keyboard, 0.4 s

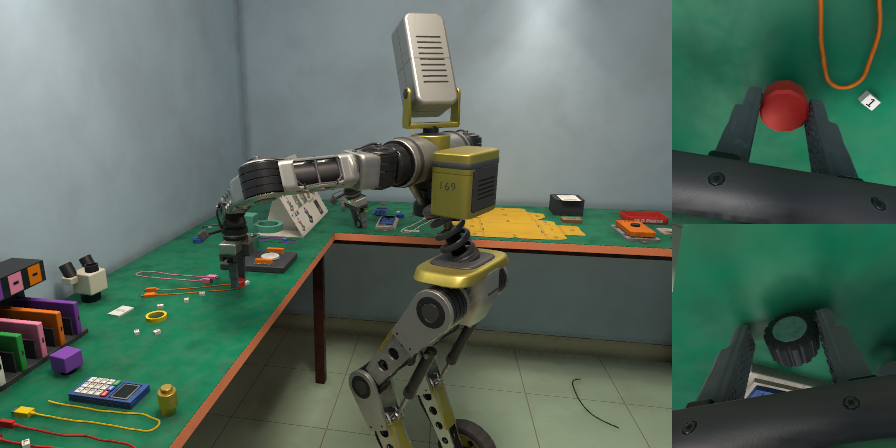R 92 522 1932, 23 97 12, -47 1 88, 50. L -273 499 1269, 0 100 0, 21 0 98, 35. Base. Camera 540, 0 26 97, 100 1 0

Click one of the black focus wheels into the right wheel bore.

R> a2 r1 s1 i6 l11 L> x35
